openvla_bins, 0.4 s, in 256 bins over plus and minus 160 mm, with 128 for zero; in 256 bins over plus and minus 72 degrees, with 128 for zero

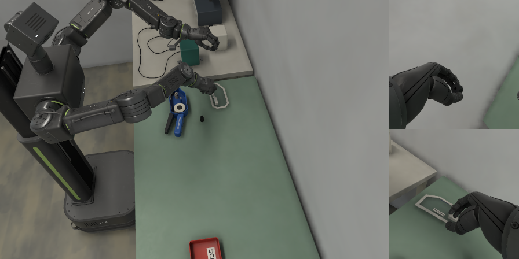R 54 -171 1388, 8 44 90, 99 -15 -1, 17, tips 12 25 104, 20 54 106, 5 54 105, -8 34 51, -18 33 47. L 76 -339 1281, 69 45 57, -69 16 71, 17, tips 13 -24 104, 20 -54 105, 5 -53 105, -9 -36 47, -18 -35 43. Base. Camera 1080, -6 -60 -80

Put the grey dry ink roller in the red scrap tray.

62 122 141 117 131 127 52 128 128 128 128 128 128 128 128 128 128 128 130 128 128 129 128 128 128 128 128 128 7 128 128 128 128 128 128 128 128 128 128 128 128 128 128 128 128 128 128
